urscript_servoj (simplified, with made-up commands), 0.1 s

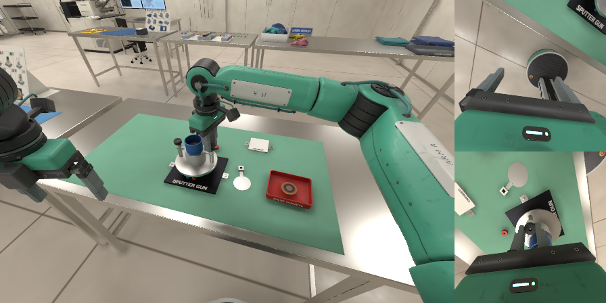R joints 96 13 -86 89 -84 96 -160, 566 37 139, 0 -1 -100, -84 55 0, 23. L joints 106 72 -76 138 116 -105 70, 347 299 207, 0 0 -100, 0 -100 0, 110. Torso joints 548. Camera 138 -1 503, 74 -2 -68, -3 -100 0
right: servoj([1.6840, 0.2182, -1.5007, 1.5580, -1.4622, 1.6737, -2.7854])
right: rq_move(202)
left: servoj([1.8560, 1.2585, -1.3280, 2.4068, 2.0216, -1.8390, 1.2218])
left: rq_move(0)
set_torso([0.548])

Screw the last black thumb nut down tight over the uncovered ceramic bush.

right: servoj([1.6905, 0.2196, -1.5134, 1.5593, -1.4509, 1.6620, -2.3086])
right: rq_move(255)
left: servoj([1.8566, 1.2584, -1.3275, 2.4064, 2.0225, -1.8397, 1.2219])
